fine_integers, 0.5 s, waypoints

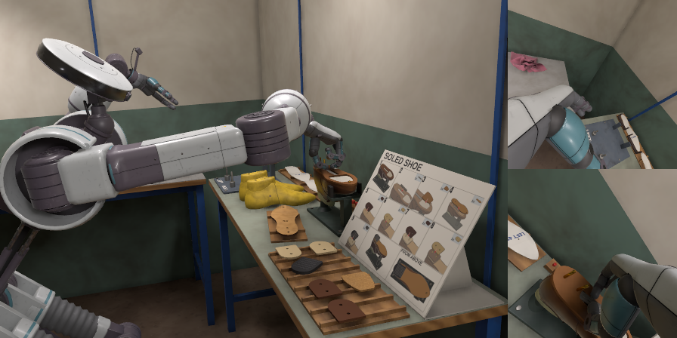R 861 136 168, 5 -32 -95, 99 11 1, 1, tips 24 41 133, 27 70 136, 9 55 82. L 359 663 395, 77 -28 -58, -11 -94 31, 119, tips 21 14 152, 30 -130 154, 6 -130 154. Base. Camera 383 -1265 531, 15 96 -23, 98 -17 -6
86141,13571,16767,19166,21448,-3023,126,2391,4089,13349,2723,6969,13583,857,5540,8185,35858,66341,39540,25266,456,12178,11900,2135,1351,15194,2990,-12956,15361,574,-13007,15449,0,0,0

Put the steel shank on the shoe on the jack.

86130,13608,16792,19164,21447,-3022,534,2379,3767,13362,2662,7427,13599,857,5491,8380,35854,66352,39548,25264,448,12183,11900,2134,1351,15194,2990,-12956,15361,574,-13006,15449,7,-4,1
